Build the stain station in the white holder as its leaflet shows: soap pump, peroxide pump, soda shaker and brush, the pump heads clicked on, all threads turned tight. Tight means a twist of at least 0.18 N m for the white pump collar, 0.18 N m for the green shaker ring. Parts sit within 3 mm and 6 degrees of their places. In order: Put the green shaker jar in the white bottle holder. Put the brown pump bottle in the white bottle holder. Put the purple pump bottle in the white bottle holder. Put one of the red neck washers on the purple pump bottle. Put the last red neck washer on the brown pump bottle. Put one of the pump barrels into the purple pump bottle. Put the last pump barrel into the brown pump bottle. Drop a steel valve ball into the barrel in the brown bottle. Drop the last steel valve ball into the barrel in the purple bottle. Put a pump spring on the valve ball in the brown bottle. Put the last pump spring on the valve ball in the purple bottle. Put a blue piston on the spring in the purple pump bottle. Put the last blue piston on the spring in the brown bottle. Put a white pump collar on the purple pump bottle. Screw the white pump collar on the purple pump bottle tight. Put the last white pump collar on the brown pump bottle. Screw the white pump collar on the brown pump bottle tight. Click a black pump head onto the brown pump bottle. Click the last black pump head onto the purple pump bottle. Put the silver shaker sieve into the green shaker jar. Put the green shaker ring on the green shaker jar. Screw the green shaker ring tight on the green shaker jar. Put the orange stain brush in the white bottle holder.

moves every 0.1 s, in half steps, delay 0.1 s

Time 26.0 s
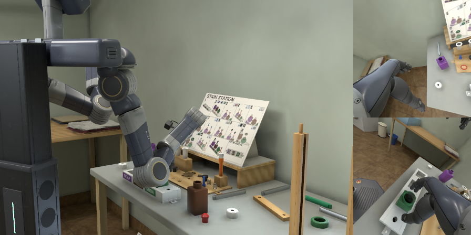C509 R490606612484598488425496566072t515503624i524590625m506590625r490541561l478539556e488590543 L425557701500600500456500410096t515512623i521394624m504394625r487393622l472396602e427554622

R551488431516436498500r500500502l500500503e583428442
R551494431514436496500r500500502e575420445
R549498431512436496500r500500502e566418453
R549500429511436494500r500500502l501500501e559416458
R551502431509436495500e552414463
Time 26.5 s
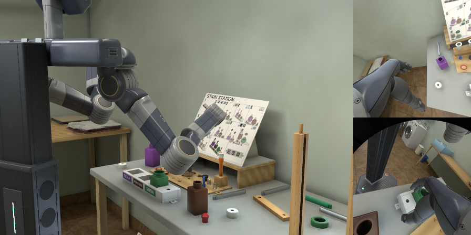C509 R504604595491599494402492516073t515503624i524590625m506591625r490541564l478539559e504573531 L426557701500600500456500410096t515512623i521394624m504394625r487393622l472396602e427553622

R551502431509438493500r500499501e544412468
R548502435509440493500e537410473
R535502449505450495500e528424480
R525500464503466496500e519442489
R512498482502482498500e509470495
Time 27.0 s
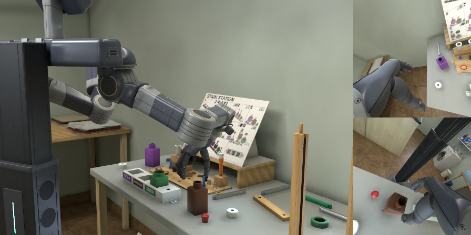C509 R518605577499600499409499459073t515503624i524590625m506591625r490540566l479539560e516548522 L426557701500600500456500410096t515512623i521394624m504394625r487393622l472396602e427553622

R501498494e504490499
hold
hold
hold
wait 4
R496514501e504492501
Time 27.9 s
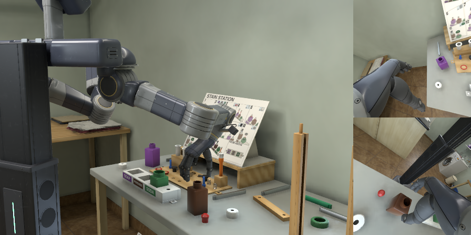C509 R519605576500600500411500455073t515503624i524590625m506591625r490540566l479539560e516546522 L426557701500600500456500410096t515512623i521394624m504394625r487393622l472396602e427554622

R496530501e506488503
R498540498e509484507
R498542498e509484507
R496534499e509488509
R498524500e507494509
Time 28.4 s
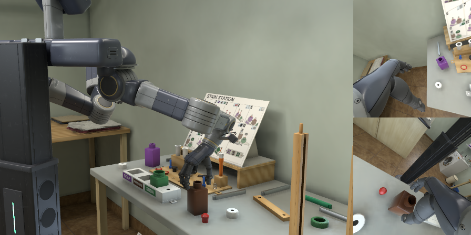C509 R519613576500600500411500455073t515503624i524590625m506591625r490540566l479539560e518543523 L426557701500600500456500410096t515512623i521394624m504394625r487393622l472396602e427553622

R498512500502500498500e503496504
hold
hold
hold
R498500498t500505500i500496500m500496500
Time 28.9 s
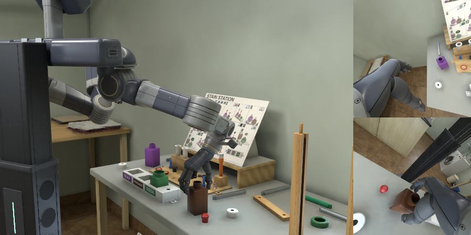C509 R519617576500600500411501455073t515503624i524590625m506591625r490540566l479539560e519542524 L425557701500600500456500410096t515512623i521394624m504394625r487393622l472396602e427553622

R498502498i500495500m500495500
R498502498t500505500i500495500m500495500
Rt500505500i500495500m500495500
Rt500505500i500495500m500495500
Rt500505500i500495500m500495500
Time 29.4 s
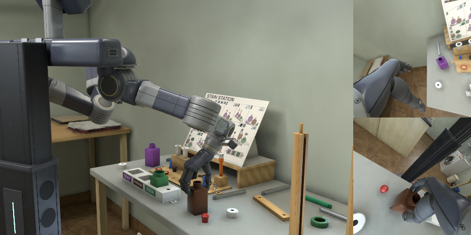C509 R519617576500600500411501455060t515509624i524584625m506584625r490540566l479539560e519543524 L426557701500600500456500410096t515512623i521394624m504394625r487393622l472396602e427553622

Rt500504500i500495500m500495500
Rt500504500i500495500m500495500
Rt500502500i500499500m500499500
R498494500t500510499i500497499m500497499r500500499l500500498
R496474501t501517498i499494499m500494498r500500497e508474503
R493450505500502500500t501518498i499492499m500492498l501500497e512452500
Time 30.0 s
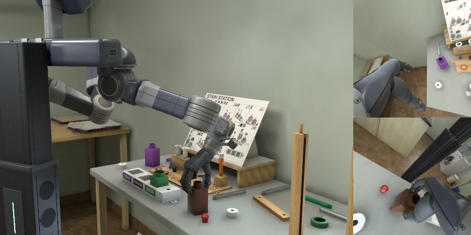C509 R519617576500600500411501455053t515512624i524580625m506580626r490540566l479539560e519542524 L426557701500600500456500410096t515512623i521394624m504394625r487393622l472396602e427553622

R480430519502514500500t501518497i499490499m500490498r500500497e508454497
R467418537502526500500r500500497l501501497e503466496
R455422553504536501500e502480498
R444436564504544501500r500500497l500500498
R439448571504550501500t501518498r500501497l500500498
